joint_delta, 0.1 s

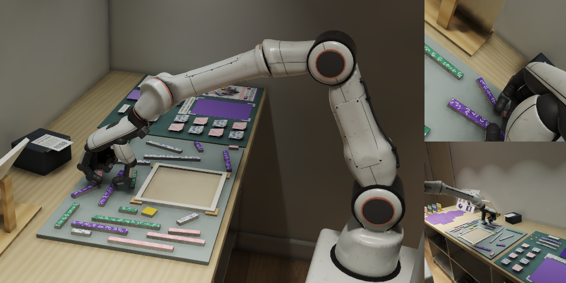R joints -4 19 96 -1 33 -20, 726 76 28, -1 -1 -100, 99 17 -1, 11, tips 25 44 154, 25 90 156, 8 62 105, -14 57 94, -31 55 85. Torso joints 321. Base. Camera 101 1226 782, 26 -86 -43, -95 -32 6

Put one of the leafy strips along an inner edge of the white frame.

R501493512501494503499t500500500i500500500m500500500l501500500 B500500500
